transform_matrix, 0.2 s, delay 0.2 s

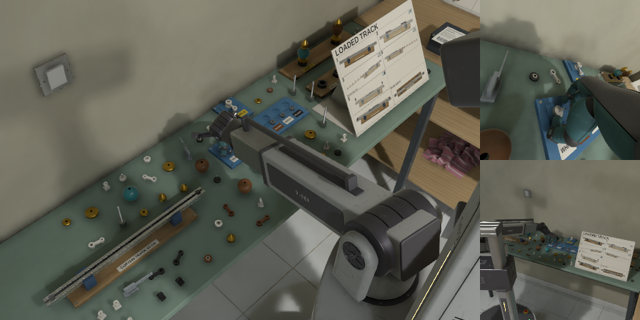R 577 -417 12, -1 0 -100, 35 -94 0, 11, tips 17 26 104, 17 70 104, 7 34 80, -9 30 72, -18 31 65. Base. Camera 94 598 1203, 26 -62 -74, -92 -39 0
matrix: 0.936 0.351 -0.010 0.577 0.351 -0.936 -0.004 -0.417 -0.011 0.000 -1.000 0.012; gripper: 0.011; thumb: 0.017 0.026 0.104; index: 0.017 0.070 0.104; middle: 0.007 0.034 0.080; ring: -0.009 0.030 0.072; little: -0.018 0.031 0.065
base: 0.000 0.000 0.000

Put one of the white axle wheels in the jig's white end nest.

matrix: 0.936 0.351 -0.012 0.578 0.351 -0.937 -0.003 -0.420 -0.012 -0.002 -1.000 0.019; gripper: 0.010; thumb: 0.018 0.027 0.104; index: 0.017 0.069 0.105; ring: -0.009 0.029 0.072
